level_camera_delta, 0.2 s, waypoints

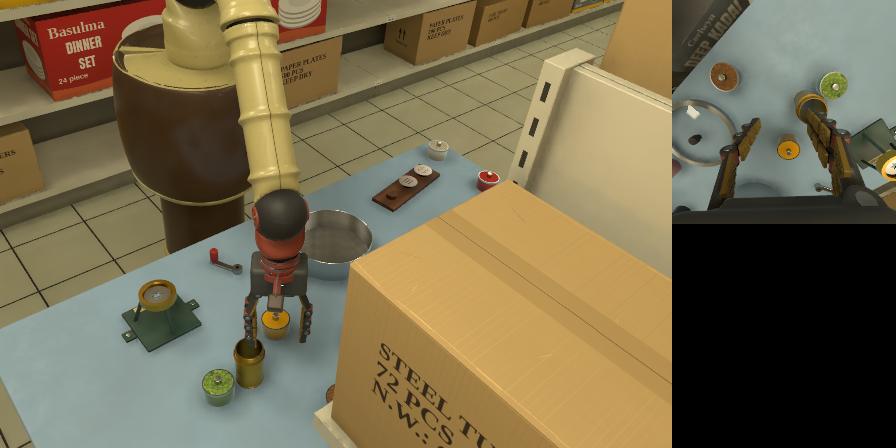R -40 854 705, 0 100 0, -100 0 -4, 76. Base. Camera 977, 5 64 77, 100 -8 0

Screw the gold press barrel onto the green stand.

R469500491500500500500 B500500500
